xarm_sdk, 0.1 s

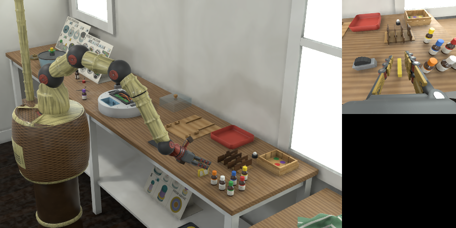R 587 -569 74, 82 -1 -57, -2 -100 0, 37. Base. Camera -812 -2365 1400, 50 75 -42, 83 -55 0
arm.set_servo_cartesian([586.8, -569.2, 74.0, -179.9, -54.9, -1.2])
arm.set_gripper_position(235)
base.move(0.0, 0.0, 0.0)

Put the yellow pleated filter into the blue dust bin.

arm.set_servo_cartesian([586.3, -569.5, 51.5, -180.0, -55.0, -1.2])
base.move(0.0, -0.1, 0.0)
